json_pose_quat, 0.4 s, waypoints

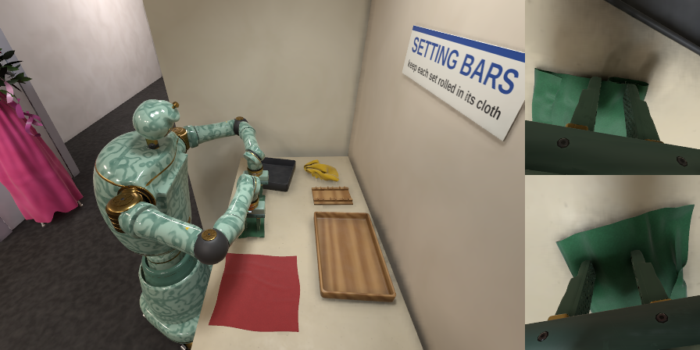R 458 -86 24, -1 0 -100, -100 2 1, 40. L 464 122 22, -1 0 -100, 100 0 -1, 26. Base. Camera 577 -816 786, -7 82 -57, 100 5 -5
{"right": {"position": [0.458, -0.086, 0.024], "rotation": [0.003, 0.700, -0.714, -0.005], "gripper": 0.040}, "left": {"position": [0.464, 0.122, 0.022], "rotation": [0.005, -0.708, -0.706, 0.004], "gripper": 0.026}, "base": [0.000, 0.000, 0.000]}

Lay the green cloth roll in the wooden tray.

{"right": {"position": [0.458, -0.085, 0.017]}, "left": {"position": [0.465, 0.122, 0.016]}}
